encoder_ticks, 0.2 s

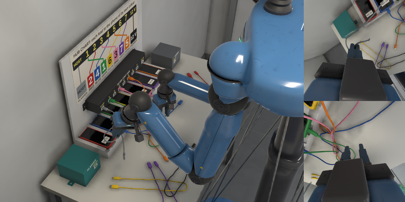R joints -11 0 105 -2 -103 48, 435 -156 861, 4 -3 -100, -61 -79 -1, 29. L joints -2 1 137 0 -111 -43, 467 203 1055, 47 -2 -88, -63 -71 -32, 3. Torso joints 737. Base. Camera -89 1055 2106, 33 -68 -66, -90 -44 1
1927,2046,3242,2026,879,2595,29,2026,2063,3608,2048,790,1558,3,737,0,0,2048

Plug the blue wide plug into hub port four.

2025,2037,3247,2028,874,2663,29,2026,2062,3609,2047,790,1558,5,737,0,0,2048
